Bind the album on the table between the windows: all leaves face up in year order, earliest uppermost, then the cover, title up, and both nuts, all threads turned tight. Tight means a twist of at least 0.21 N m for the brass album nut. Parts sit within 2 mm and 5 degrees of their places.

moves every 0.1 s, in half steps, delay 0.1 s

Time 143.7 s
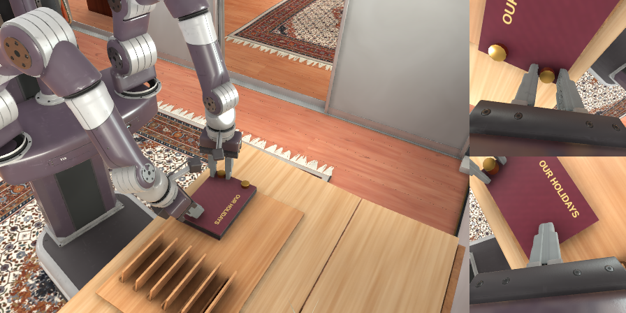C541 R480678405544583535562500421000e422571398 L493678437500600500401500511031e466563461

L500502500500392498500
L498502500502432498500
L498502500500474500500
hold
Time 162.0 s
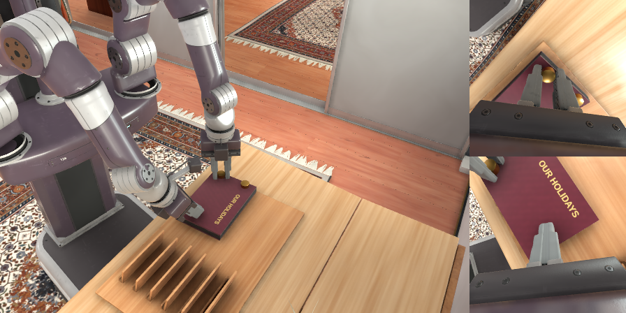C541 R480678405544582535562500421000e422571398 L493678436501600499600499498021e466563460

L500500502502616502500
L497500504502616502500
L498500502502616502500
L498500502502616502500
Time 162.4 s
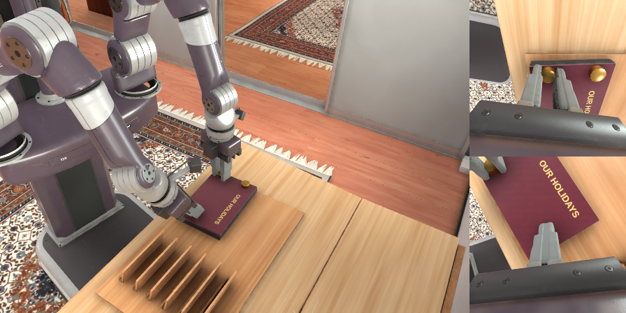C541 R480678405544582535562500421000e422571398 L493678436501600499566499425021e466563460

L498500502502616502500
L498500502502616502500
L498500502502616502500
L498500500502610502500
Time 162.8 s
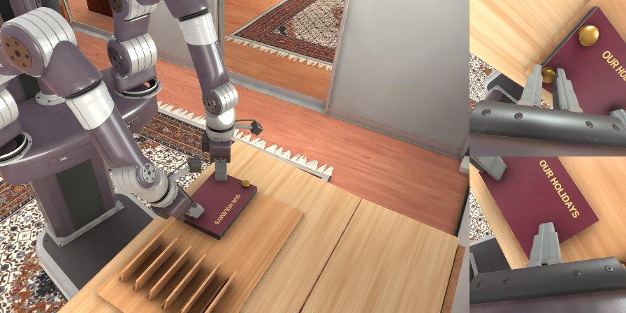C541 R480678405544582535562500421000e422571398 L493678436501600499489499401021e466563460

L498500500502570502500
L498502500502528500500
hold
hold
